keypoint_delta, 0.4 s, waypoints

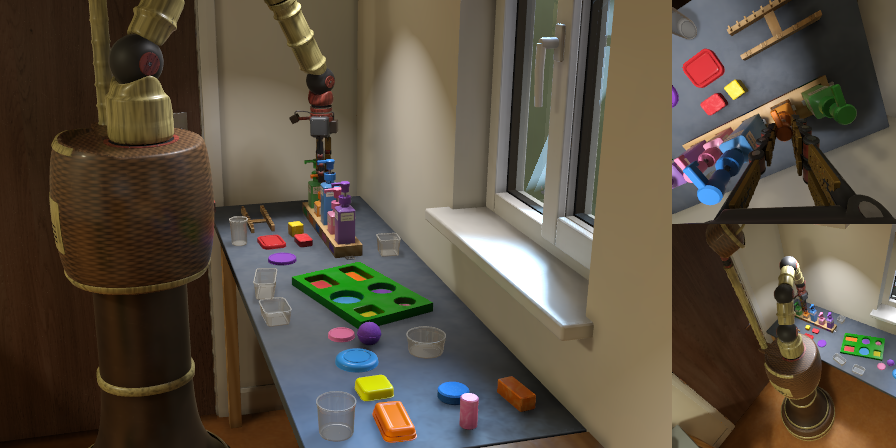R -42 700 2560, 1 100 -1, 16 0 99, 23. Camera 1633, 0 32 95, 100 0 0

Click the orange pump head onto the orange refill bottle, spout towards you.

R503511499498501508496501492
